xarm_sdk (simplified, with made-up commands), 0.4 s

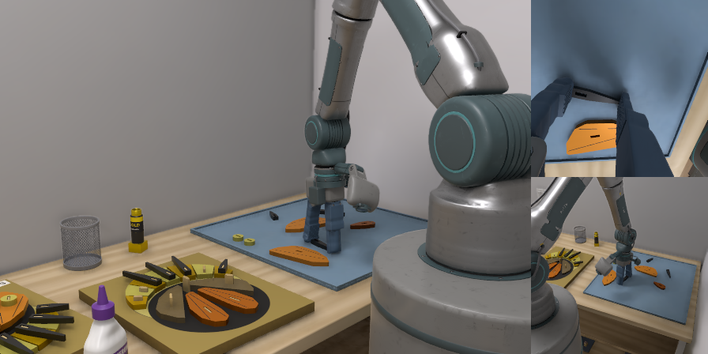R 469 -46 20, -11 -1 -99, -99 -6 11, 67. Base. Camera -544 662 472, 86 -46 -24, -47 -88 0
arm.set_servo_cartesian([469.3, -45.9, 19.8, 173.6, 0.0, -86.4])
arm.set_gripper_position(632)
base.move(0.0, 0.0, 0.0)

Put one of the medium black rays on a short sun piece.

arm.set_servo_cartesian([464.1, -1.1, 42.1, 173.6, 0.3, -97.6])
arm.set_gripper_position(558)
base.move(0.1, 0.1, 0.0)
